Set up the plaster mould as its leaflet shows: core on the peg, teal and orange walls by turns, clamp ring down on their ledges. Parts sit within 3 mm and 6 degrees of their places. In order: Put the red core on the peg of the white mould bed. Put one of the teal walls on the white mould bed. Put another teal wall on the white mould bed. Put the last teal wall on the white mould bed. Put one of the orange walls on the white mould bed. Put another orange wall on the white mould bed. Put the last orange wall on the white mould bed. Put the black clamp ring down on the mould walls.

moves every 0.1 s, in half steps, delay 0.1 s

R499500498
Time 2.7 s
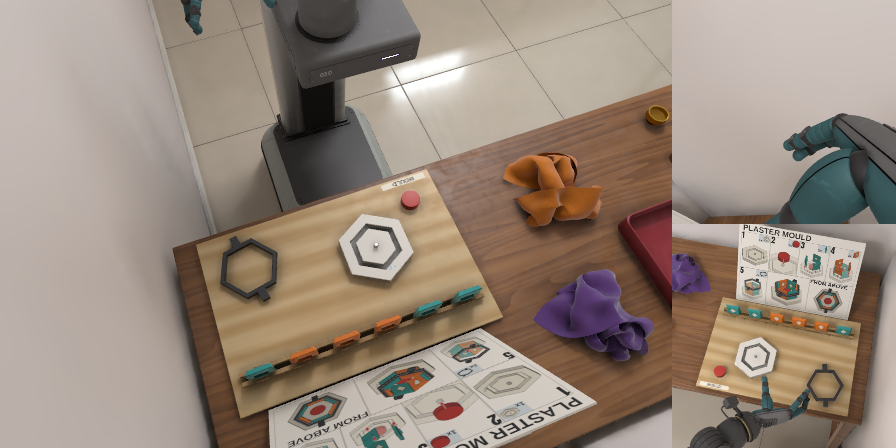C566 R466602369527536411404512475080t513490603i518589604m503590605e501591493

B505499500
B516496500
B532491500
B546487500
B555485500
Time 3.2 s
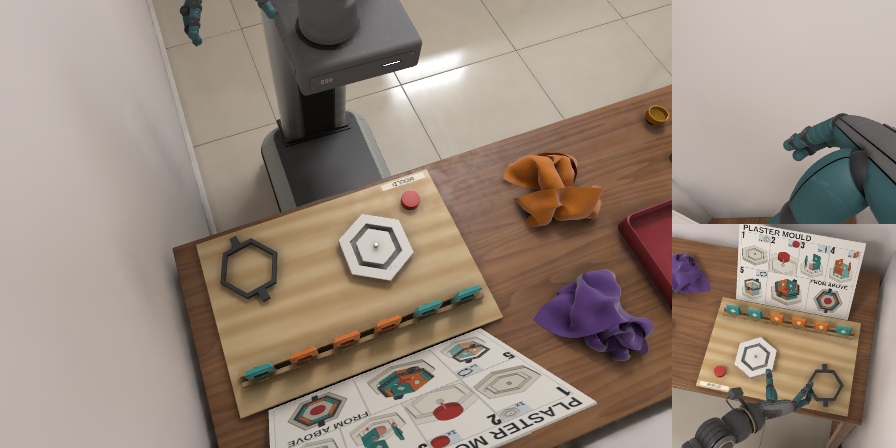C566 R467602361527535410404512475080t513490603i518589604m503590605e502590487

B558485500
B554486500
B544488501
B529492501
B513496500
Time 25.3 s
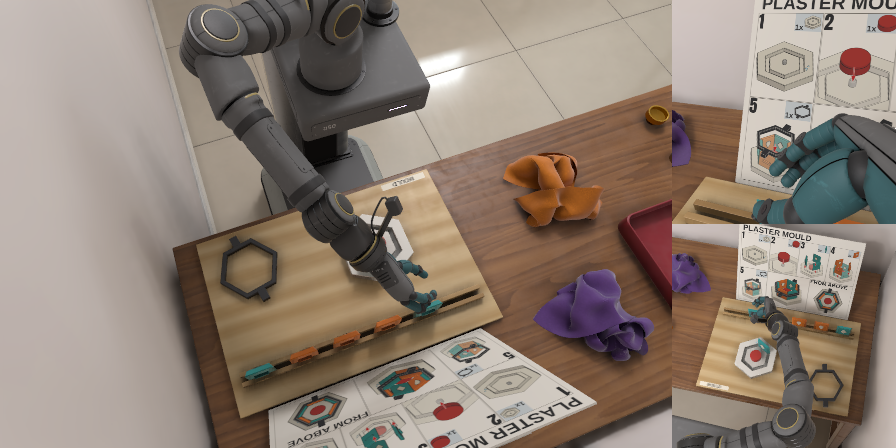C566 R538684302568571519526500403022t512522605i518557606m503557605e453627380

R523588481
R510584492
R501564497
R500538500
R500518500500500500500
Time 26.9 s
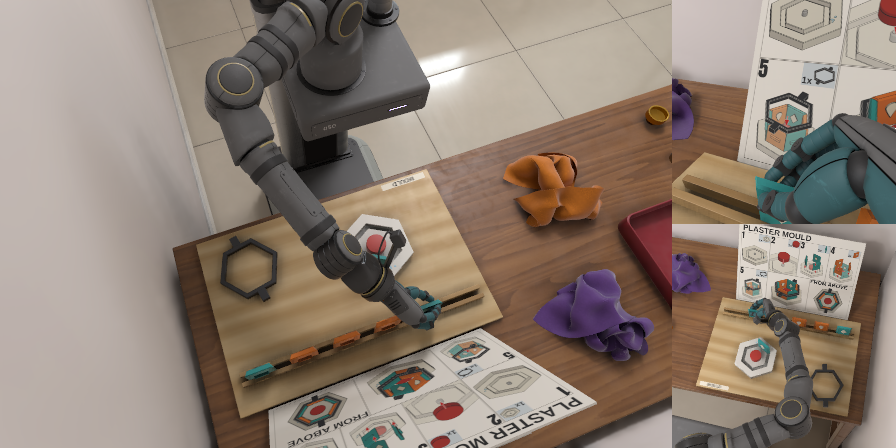C566 R542700298567571524534500406006t512529605i518548606m504548606e457644372

Rt501507499i500494498
Rt501509498i500494497m500496498
Rt501510497i500496498m499497497
R500500500
hold
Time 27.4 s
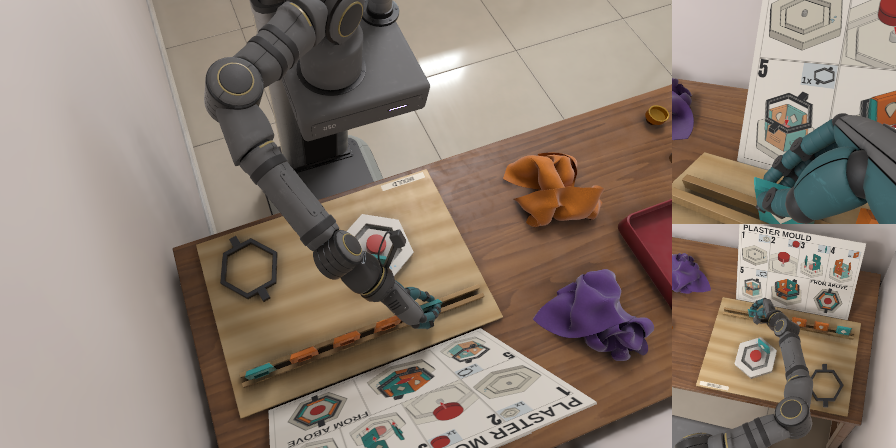C566 R542700298566571524534500406005t513530605i518547605m503548605e457644372

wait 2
R500498500
R500486500
R500470500
R498440501500504500500
R497414503500510500500
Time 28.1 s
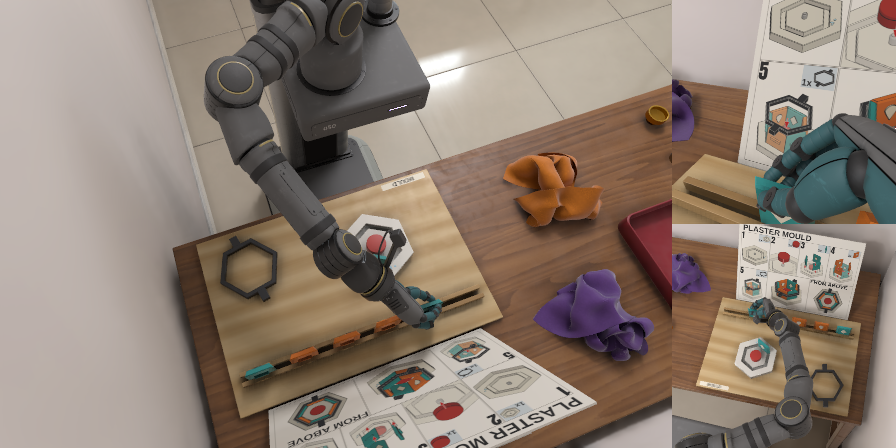C566 R542699298567571524534500406005t513530605i518547606m503548605e457643372

R495398508498526501500
R493402515500544500500
R488428526500562500500
R485458534502576499500
R476482539501584502500
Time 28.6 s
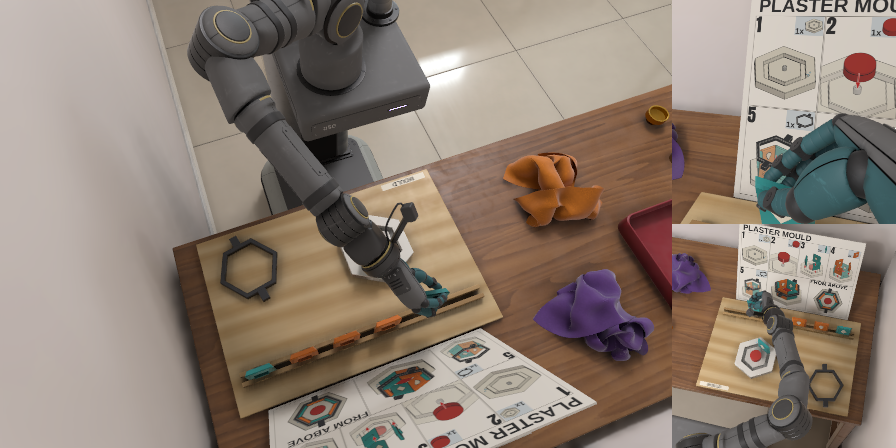C566 R541682300570571511515500401005t513530605i518547606m503548605e458621378

R469490542501588502500
R459488544496592501500
R454486548496592501500
R450486553496592501500
R449492562499592503500
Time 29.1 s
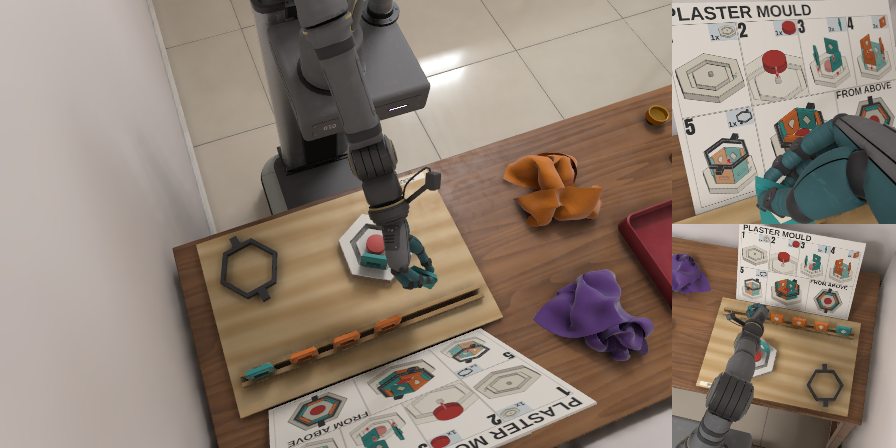C566 R534679308562571467452501412005t513530605i518547606m503548605e495589396

R447498569501592502500
R446504576503592503500
R446506576505590502500
R449508575505590502500
R455506567505590502500e516510481
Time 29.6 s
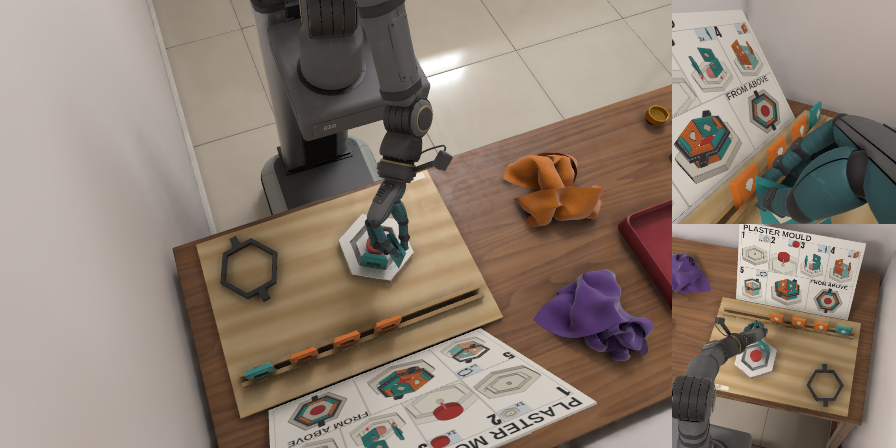C566 R524678319535570438413500451005t513530605i518547606m503548605e502586403

R463506561505590502500
R469506553506590500500
R475506546506588500500
R480504538504588499500
R484506530504588499500
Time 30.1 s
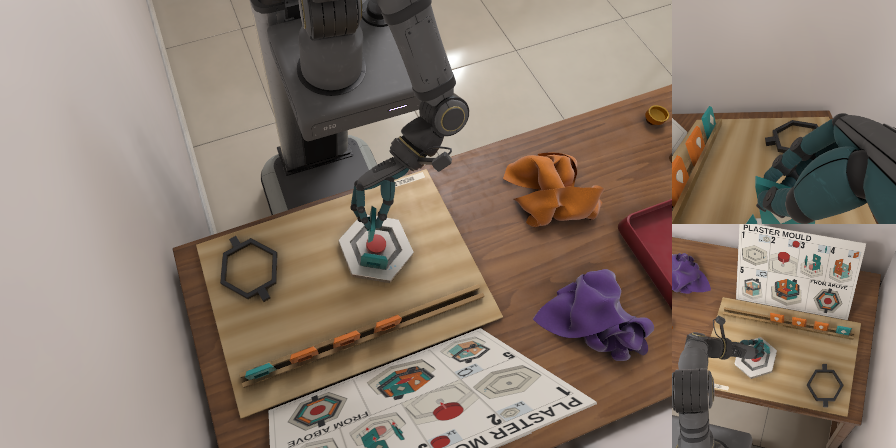C566 R514678331493571430401501510005t513530605i518547606m503548605e505588398

R489512521504584499500
R491524516504574499500
R495546510502556499500
R496564506502538499500
R498568501
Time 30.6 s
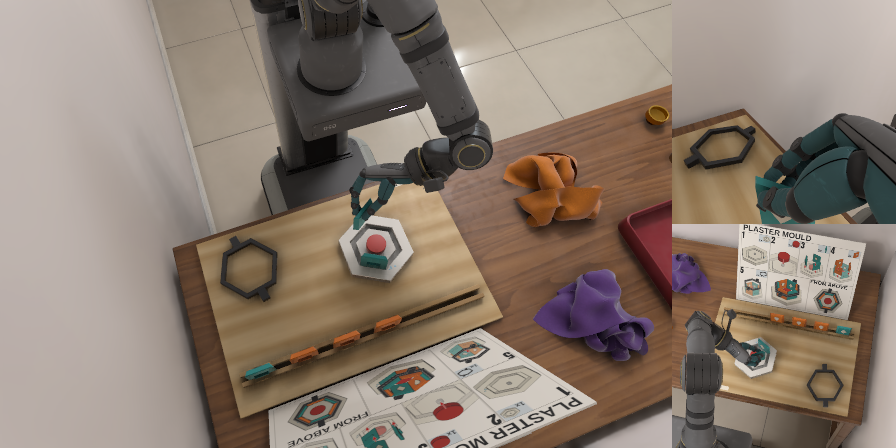C566 R510681336459573445420501560005t513530605i518547606m503548605e509596387

R498556501
R500536500500502500500
hold
hold
hold
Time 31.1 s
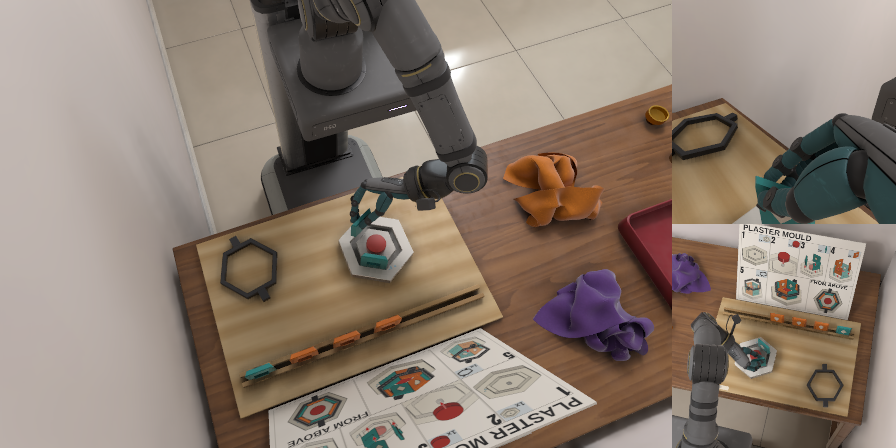C566 R510691337454573449426500567005t513530605i518547606m503548605e512602380

hold
R497506499496494500500
R497512499492490501500
R497518499492488501500
R497522499
R497522499
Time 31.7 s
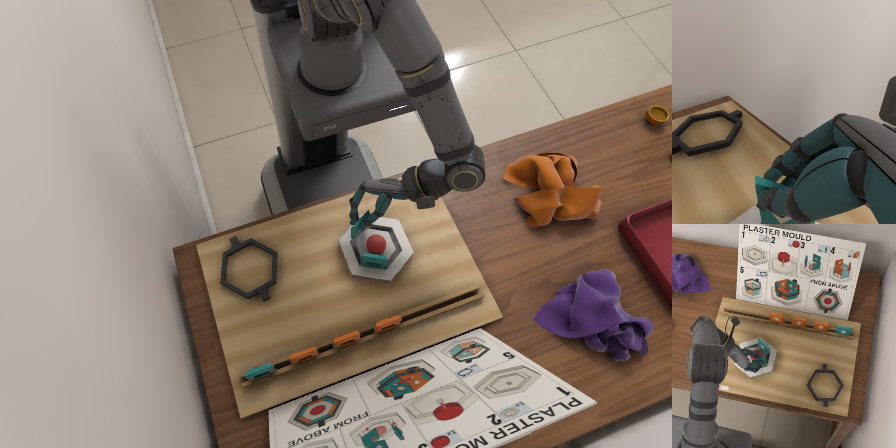C566 R509693336456571445423502564005t513530605i518547606m503548605e512603380

R498522501
R500522500
R500518500
R499514498
hold
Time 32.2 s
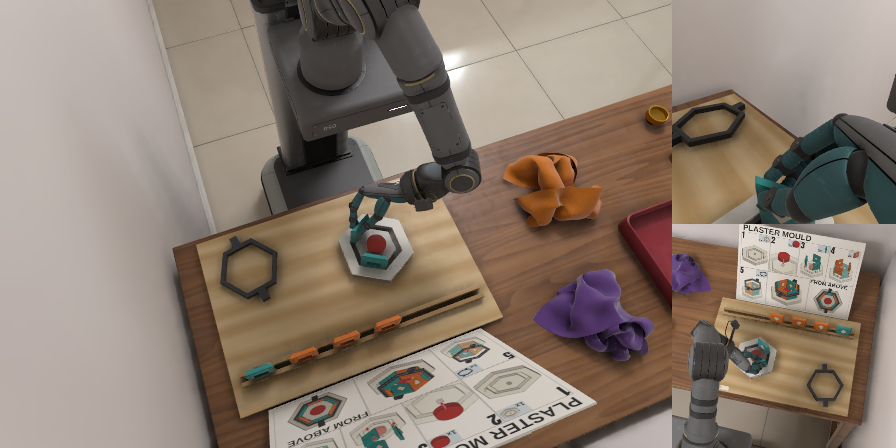C566 R509697336457570443422502563005t513530605i518547606m503548605e513605378

hold
hold
R500498500t500501499i499499500m501500500
Rt500500499i500499500m501500500
Rt500499500i500501500m500501500
hold
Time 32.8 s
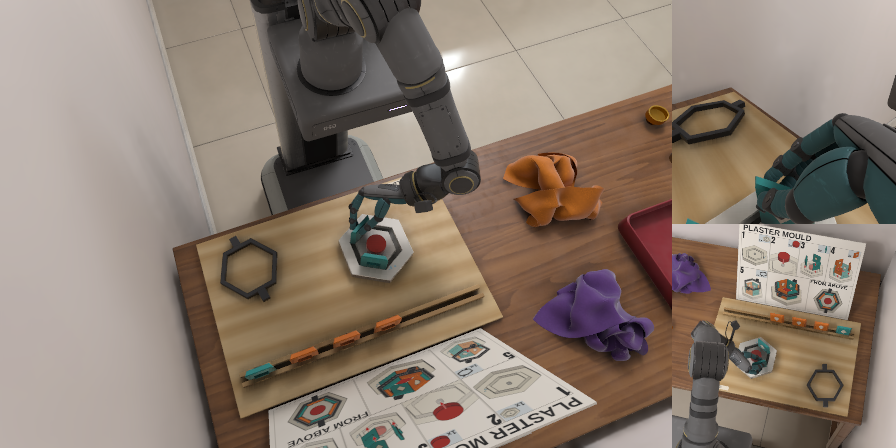C566 R509698336457570443422503563007t513529605i518548606m504548605e514605378

Rt500499500i500502500m499502500
R497496499t500498500i500503500m499503500
R497486499t500495500i500506500m500506500
R497470499t500493500i500507500m500507500
R497446499501498497500t500495500m501505500
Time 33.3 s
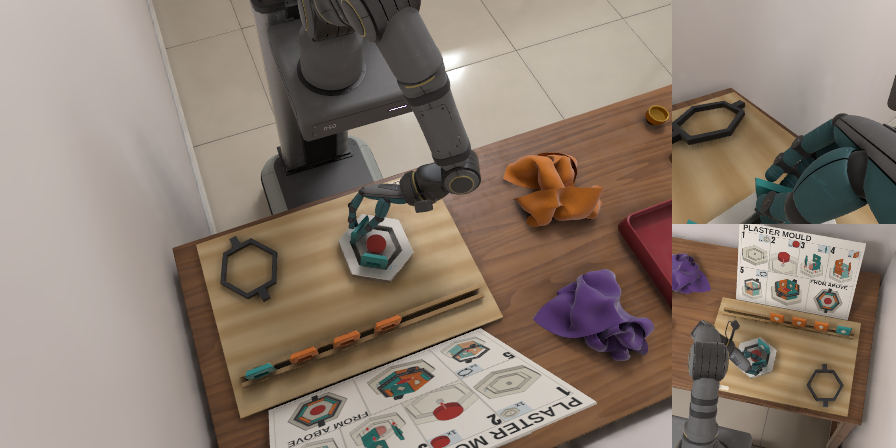C566 R509698336457570443422503563013t513526605i518551606m503552605e513605378

R497424499503494497500t500498499
R491424493510480492500
R484436487519464488500
R475460475528446485500
R470478467537434484500
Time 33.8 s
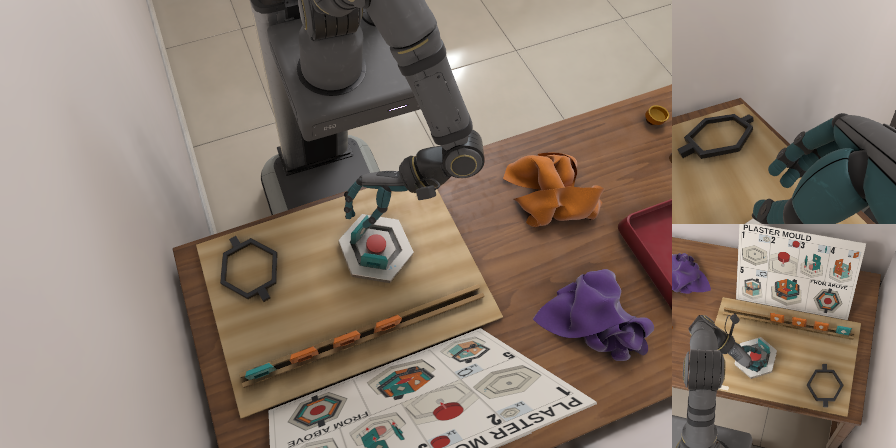C566 R509686335464574443417503556022t513522604i518557606m504557605e509596386

R463490454542428486500
R457494444543424490500
R451494433545424494500
R445496423544422498500
R441496413546422504500
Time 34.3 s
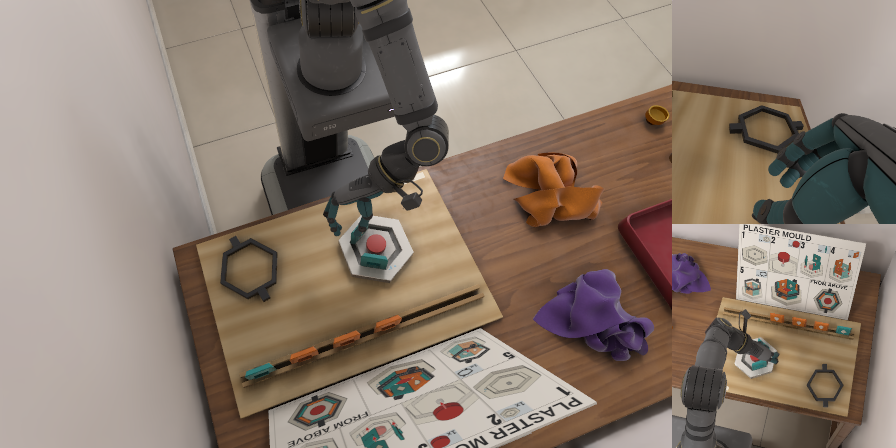C566 R503683327496590457401502513022t513522604i518557606m504557605e500589395

R436496407546422508500
R436498405544424513500
R435498403542424516500
R437500402540424521500
R437500402537424524500
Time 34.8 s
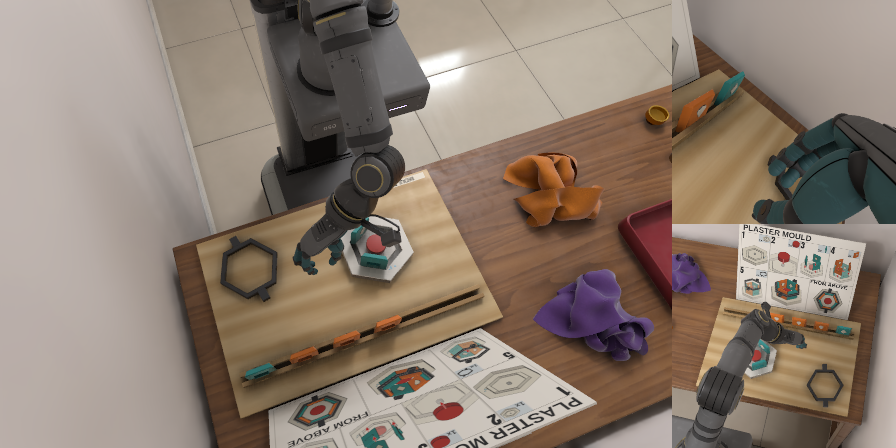C566 R491683311506599488408501462022t513522604i518557606m504557605e492592390

R438500404535424529500
R439500403532424533500
R440502405529422536500
R443502408526422539500
R446504414520422542500
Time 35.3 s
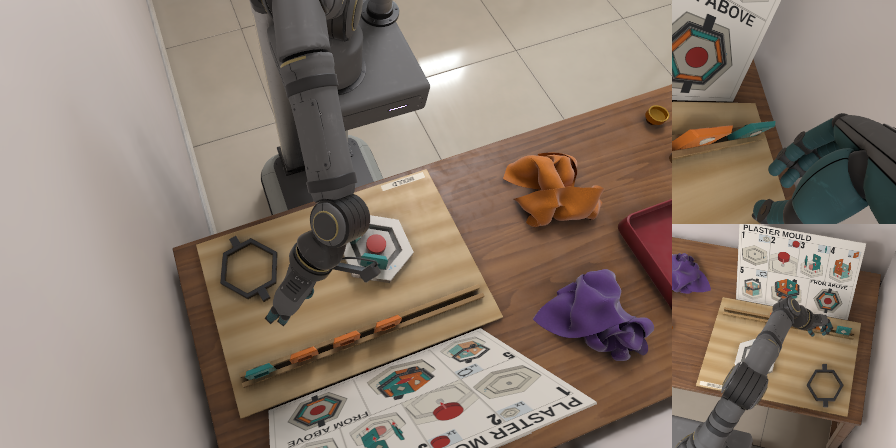C566 R479683292486598512439501421022t513522604i518557606m504557605e485602379

R450504421515424544500
R456504431511424545500
R462504440507424547500
R469504452501424547500
R475508462496424546500
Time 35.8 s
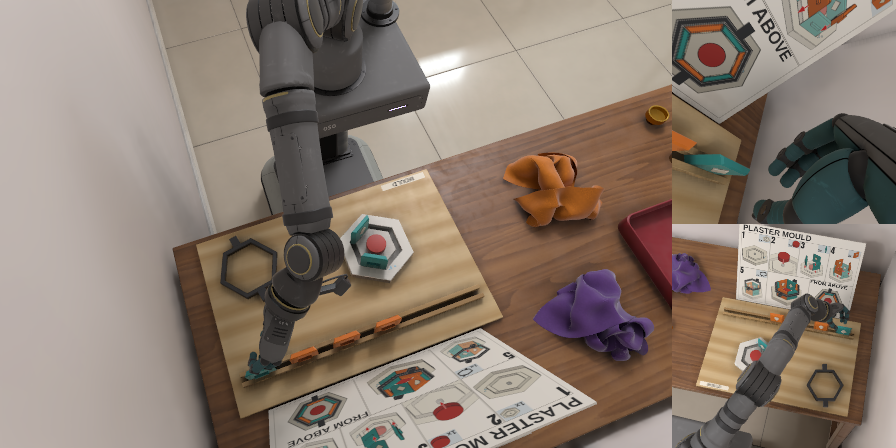C566 R468683277453588506487500401022t513522604i518557606m504557605e482611373

R483526472494432541500
R487548482494444534500e494510496
R494576490495462521500e491530482
R499592496e488544475
R500586500
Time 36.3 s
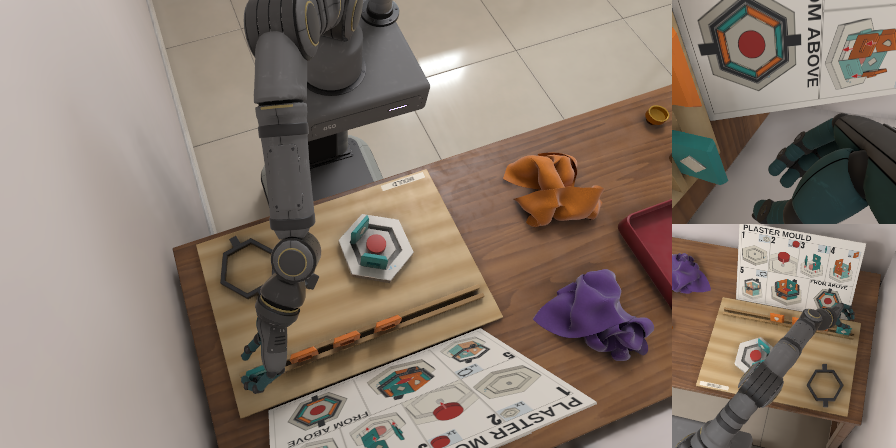C566 R463690270434572478532500405022t513522604i518557606m504557605e480614371

R500566500
R500538500
hold
hold
hold
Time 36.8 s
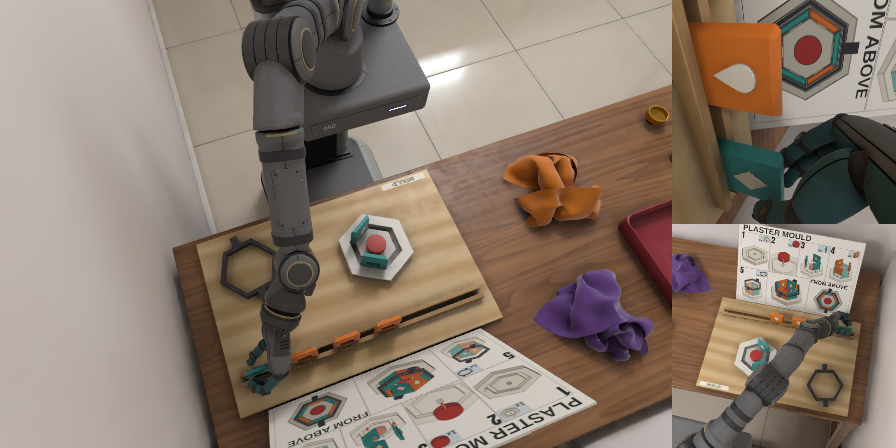C566 R463701270434571476534500406022t513522604i518557606m504557605e479619368

hold
Rt500509500i500493500m500491500
hold
Ri500493500
Ri499495499
Rt500503500
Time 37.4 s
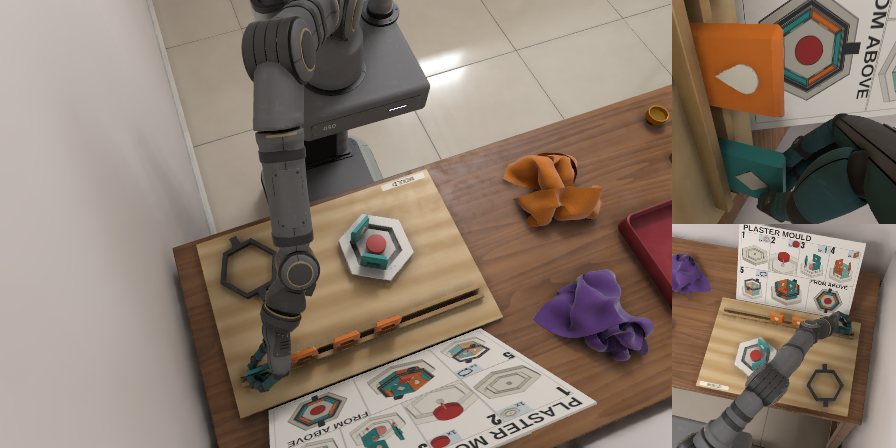C566 R463701270434571476534500406007t513529605i518549606m504549606e479619368

Rt500504500i499497500m500497499
Rt500505499i500496499
Rt500506498i500494499m500496498
Rt500507498i500493498
Rt500508497i500493498m500496498
hold
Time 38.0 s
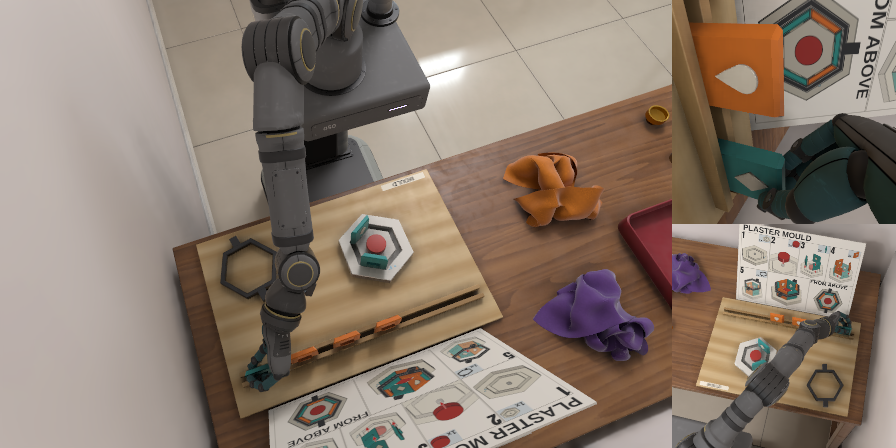C566 R463701270434571476534500406005t513530605i518547606m503548605e479619368

hold
hold
R500498500
R500486500
R500470500
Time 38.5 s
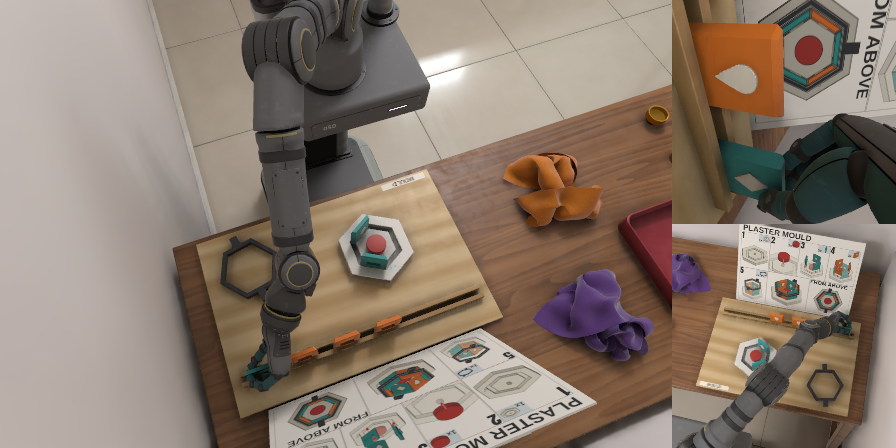C566 R463701270434571476534500406005t513529605i518547606m503547605e479619368

R504440500501498502500
R512414504501494502500
R531400509500488500500
R549402516500480500500e511434545
R569426523500468500500
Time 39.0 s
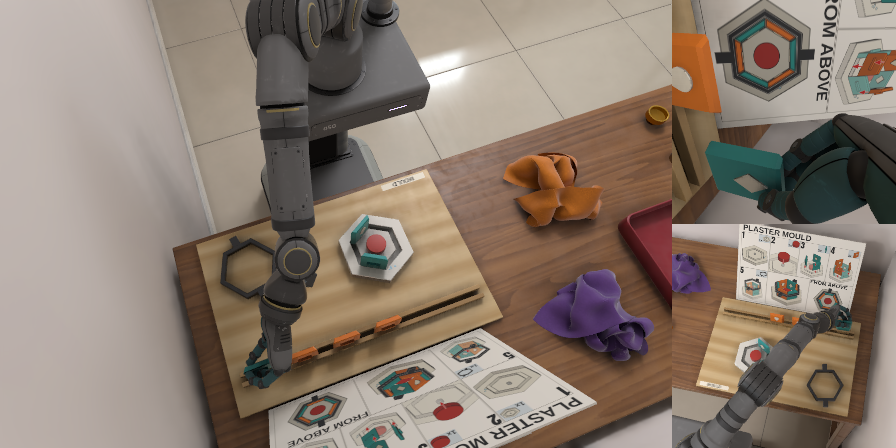C566 R466688271435571473537500407005t512529605i518546606m503547605e481612372

R582454529500458500500
R589478537502446499500
R590494545502436499500
R589500554502428499500
R588502563502422499500
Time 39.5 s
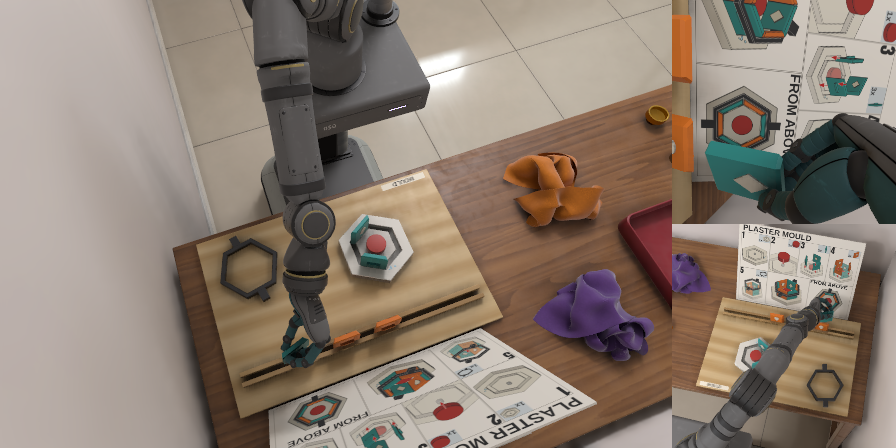C566 R483680276446571454565500424005t512529605i518546606m503547605e480602380

R588500573501420497500
R587498582501418497500
R585496594501418497500
R584496603499416498500
R583496612499418498500e434524547
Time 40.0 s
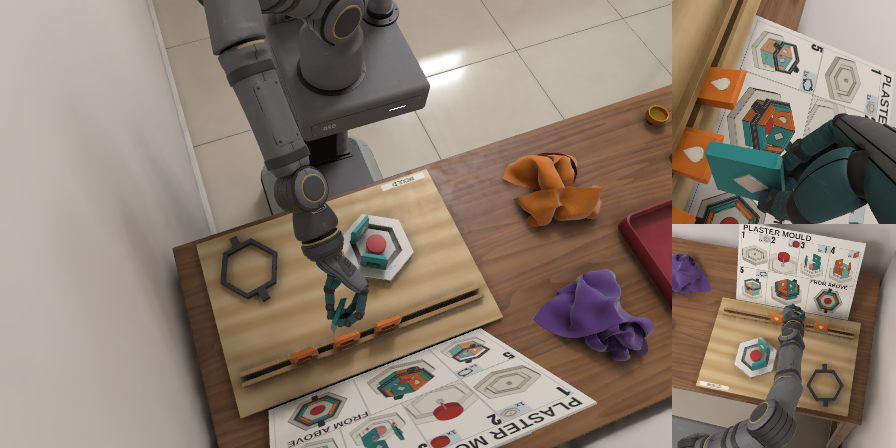C566 R501680291478572434595500468005t512529605i518546606m503547605e462604390

R583498622501422497500
R584498631501428497500
R585500637501436497500
R582508636502448499500
R574518626502460499500
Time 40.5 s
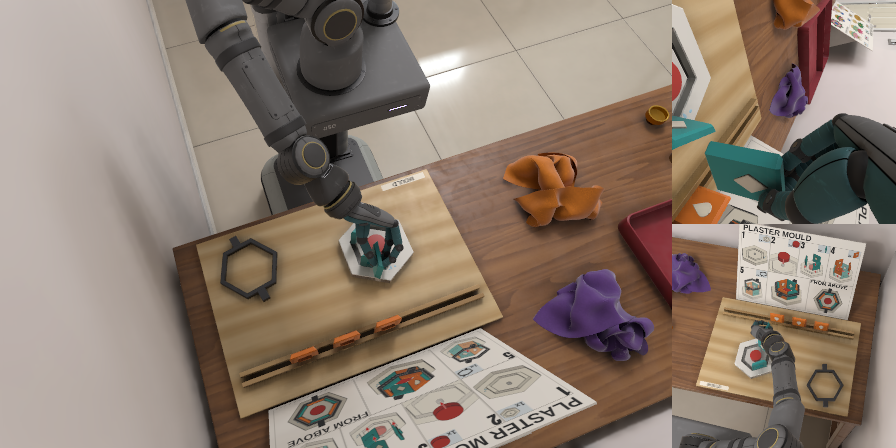C566 R519680316512572431598500518005t512529605i518546606m503547605e452607399

R557542598502472499500
R538562567502482499500
R522566534
R510556515
R504536505500498500500
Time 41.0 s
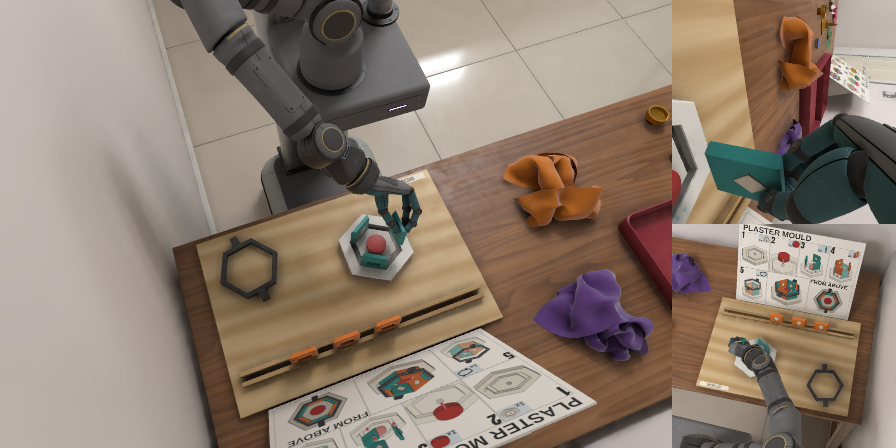C566 R528689332523572435594500533005t512529605i518546606m503547605e447611400

hold
hold
hold
hold
R499506498503504497500
R499514498507508495500
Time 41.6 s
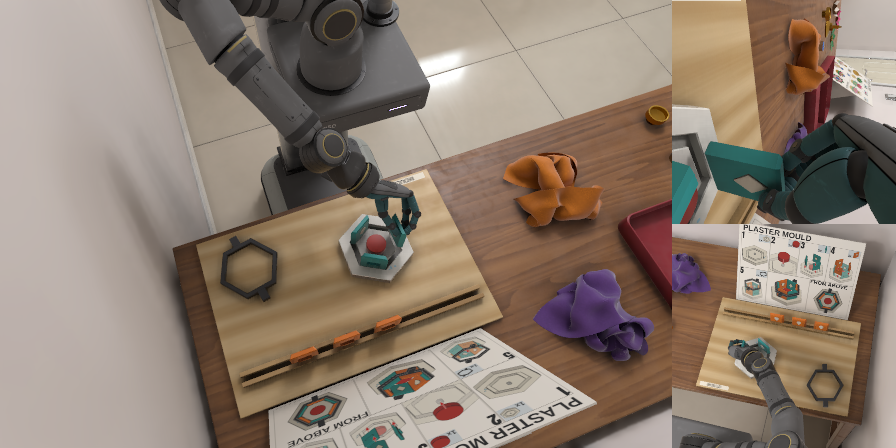C566 R529693333524572435594500534005t512529605i518546606m503547605e446615398

R499518498
R501520497
R502520499
R500520500
R500520500
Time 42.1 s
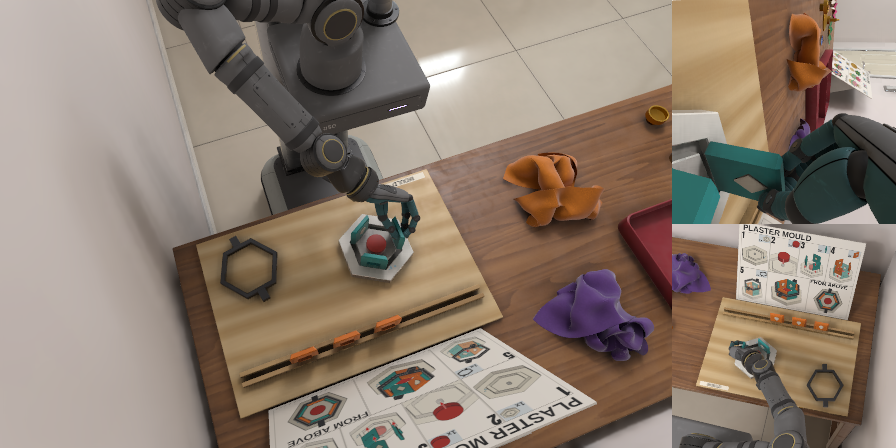C566 R529696333523573436595497531005t512529605i518546606m503547605e445617397

R500518500
R499514498
hold
hold
hold
Rt500501500i499500500m500501500
